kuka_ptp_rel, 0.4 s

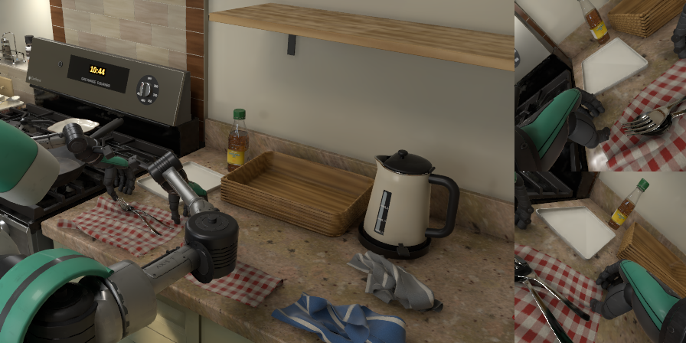R joints 99 12 -88 73 -122 66 -117, 643 62 929, 2 9 -100, 99 10 3, 29, tips 15 25 124, 21 70 125, 4 70 125, -13 69 122, -28 71 109. L joints 97 59 -86 90 72 -56 34, 641 281 929, 3 -8 -100, -100 4 -3, 31, tips 15 -25 124, 21 -71 125, 4 -71 125, -13 -68 122, -28 -70 109. Torso joints 202. Base. Camera -308 -752 1638, 77 48 -42, 54 -84 4

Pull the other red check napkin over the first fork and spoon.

R: PTP_REL {A1 0.06, A2 0.16, A3 0.01, A4 0.37, A5 -0.07, A6 0.11, A7 0.19}
R: GRIP(16.0)
R: SET_thumb({thumb_x 0.4, thumb_y 8.4, thumb_z -2.0})
R: SET_index({index_x 0.0, index_y -5.5, index_z -1.6})
R: SET_middle({middle_x 0.0, middle_y -2.8, middle_z -1.7})
R: SET_ring({ring_x 0.0, ring_y -3.6, ring_z 0.0})
R: SET_little({little_x -0.1, little_y -3.8, little_z 0.0})
L: PTP_REL {A1 0.03, A2 0.13, A3 0.01, A4 0.29, A5 -0.12, A6 -0.04, A7 0.18}
L: GRIP(20.9)
L: SET_thumb({thumb_x -0.2, thumb_y 5.7, thumb_z 1.0})
L: SET_index({index_x -0.3, index_y -0.2, index_z 0.1})
L: SET_middle({middle_x 0.0, middle_y 0.6, middle_z 0.6})
L: SET_ring({ring_x 0.0, ring_y -2.9, ring_z 0.0})
L: SET_little({little_x -0.1, little_y -3.3, little_z 0.0})
